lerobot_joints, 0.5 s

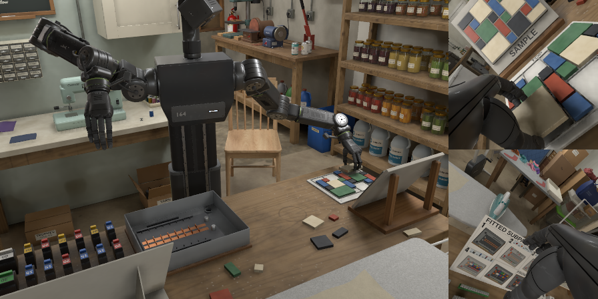R joints -13 128 23 116 100 -51 46, 489 -286 461, 0 0 -100, 100 0 0, 81, tips 13 -10 103, 18 89 104, 3 90 105, -11 90 102, -24 88 86. L joints -44 28 69 60 98 -62 -82, 53 672 41, 12 3 -99, -96 -23 -13, 52, tips 13 -7 105, 20 -72 106, 6 -72 105, -9 -35 47, -18 -35 42. Torso joints 848. Base. Camera 1478 -191 837, -90 19 -41, 22 98 -3
{"right_j1.pos": -13.1, "right_j2.pos": 127.8, "right_j3.pos": 22.9, "right_j4.pos": 115.9, "right_j5.pos": 99.8, "right_j6.pos": -50.9, "right_j7.pos": 46.2, "right_grip.pos": 100, "right_thumb_x.pos": 12.6, "right_thumb_y.pos": -10.4, "right_thumb_z.pos": 103.3, "right_index_x.pos": 17.7, "right_index_y.pos": 89.0, "right_index_z.pos": 104.3, "right_middle_x.pos": 3.3, "right_middle_y.pos": 89.6, "right_middle_z.pos": 105.3, "right_ring_x.pos": -10.5, "right_ring_y.pos": 89.9, "right_ring_z.pos": 102.2, "right_little_x.pos": -23.7, "right_little_y.pos": 87.8, "right_little_z.pos": 85.8, "left_j1.pos": -43.6, "left_j2.pos": 28.5, "left_j3.pos": 68.7, "left_j4.pos": 60.4, "left_j5.pos": 98.3, "left_j6.pos": -62.2, "left_j7.pos": -82.2, "left_grip.pos": 65, "left_thumb_x.pos": 12.9, "left_thumb_y.pos": -6.9, "left_thumb_z.pos": 104.7, "left_index_x.pos": 20.1, "left_index_y.pos": -71.7, "left_index_z.pos": 105.7, "left_middle_x.pos": 5.6, "left_middle_y.pos": -71.6, "left_middle_z.pos": 105.1, "left_ring_x.pos": -8.8, "left_ring_y.pos": -35.3, "left_ring_z.pos": 47.0, "left_little_x.pos": -18.3, "left_little_y.pos": -35.2, "left_little_z.pos": 42.5, "t1.pos": 848.0, "forward.pos": 0.0, "left.pos": 0.0, "turn_left.pos": 0.0}

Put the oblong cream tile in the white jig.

{"right_j1.pos": -13.1, "right_j2.pos": 127.8, "right_j3.pos": 22.9, "right_j4.pos": 116.0, "right_j5.pos": 99.8, "right_j6.pos": -50.9, "right_j7.pos": 46.1, "right_grip.pos": 100, "right_thumb_x.pos": 12.5, "right_thumb_y.pos": -10.3, "right_thumb_z.pos": 103.3, "right_index_x.pos": 17.8, "right_index_y.pos": 89.0, "right_index_z.pos": 104.3, "right_middle_x.pos": 3.3, "right_middle_y.pos": 89.6, "right_middle_z.pos": 105.3, "right_ring_x.pos": -10.6, "right_ring_y.pos": 89.9, "right_ring_z.pos": 102.2, "right_little_x.pos": -23.7, "right_little_y.pos": 87.8, "right_little_z.pos": 85.8, "left_j1.pos": -41.6, "left_j2.pos": 29.5, "left_j3.pos": 68.1, "left_j4.pos": 56.2, "left_j5.pos": 98.5, "left_j6.pos": -62.6, "left_j7.pos": -85.6, "left_grip.pos": 47, "left_thumb_x.pos": 13.2, "left_thumb_y.pos": -18.3, "left_thumb_z.pos": 104.3, "left_index_x.pos": 19.4, "left_index_y.pos": -66.7, "left_index_z.pos": 105.7, "left_middle_x.pos": 5.5, "left_middle_y.pos": -65.6, "left_middle_z.pos": 104.6, "left_ring_x.pos": -8.5, "left_ring_y.pos": -35.0, "left_ring_z.pos": 47.2, "left_little_x.pos": -18.0, "left_little_y.pos": -35.2, "left_little_z.pos": 42.4, "t1.pos": 848.0, "forward.pos": 0.0, "left.pos": 0.0, "turn_left.pos": 0.0}
